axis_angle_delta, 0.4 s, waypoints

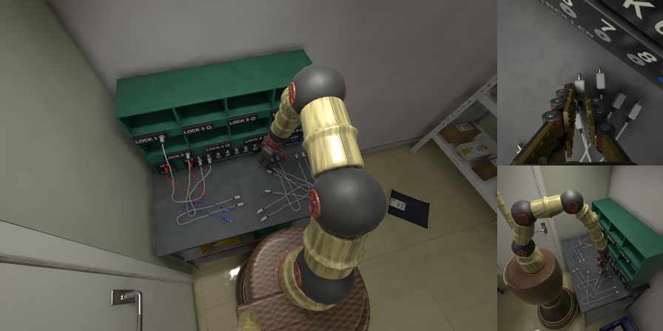R 580 -53 872, 16 11 -98, 61 -79 1, 12. Base. Camera 43 172 1825, 48 -13 -87, -26 -97 0

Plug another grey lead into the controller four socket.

position: 0.2 13.0 1.3; rotation: 0.03 -0.03 -1.00 28.6; gripper: 0.0
base: 0.0 0.0 0.0
